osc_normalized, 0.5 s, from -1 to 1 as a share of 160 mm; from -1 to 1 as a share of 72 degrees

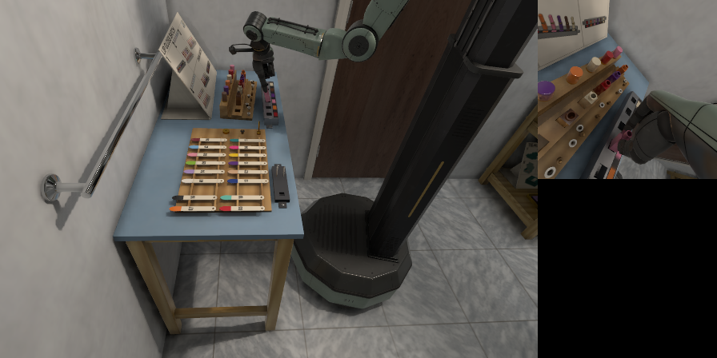R 516 -170 848, -28 15 -95, 15 -97 -20, 5, tips 19 40 148, 21 74 150, 8 54 76, -14 52 68. Base. Camera 328 937 1415, 9 -71 -69, -98 -18 6

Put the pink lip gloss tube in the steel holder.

[-0.029, 0.016, -0.012, -0.051, -0.085, 0.000, 1.00, 0.000, 0.000, 0.000, 0.000, 0.000, 0.000, 0.000, 0.000, 0.000, 0.000, 0.000, 0.000, 0.000, 0.000, 0.000]
